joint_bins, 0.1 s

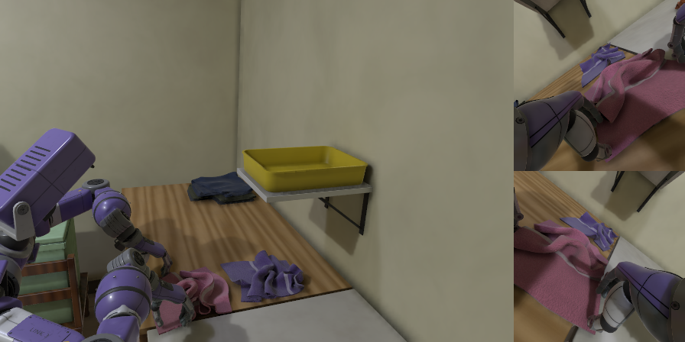R joints 124 48 -82 132 53 -90 80, 504 -107 27, 0 0 -100, 100 3 0, 42, tips 15 18 124, 21 76 125, 4 75 125, -13 76 121. L joints 131 51 -89 136 55 -89 87, 488 120 27, 0 0 -100, -100 -3 0, 43, tips 15 -18 125, 21 -76 125, 4 -75 126, -13 -76 122. Torso joints 204. Base. Camera 380 -979 731, 36 88 -30, 93 -36 4

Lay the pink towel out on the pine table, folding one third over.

127 128 128 128 127 128 128 112 128 128 128 128 128 128 128 128 128 128 128 128 127 128 128 128 127 128 128 114 128 128 128 128 128 128 128 128 128 128 128 128 128 128 128 128
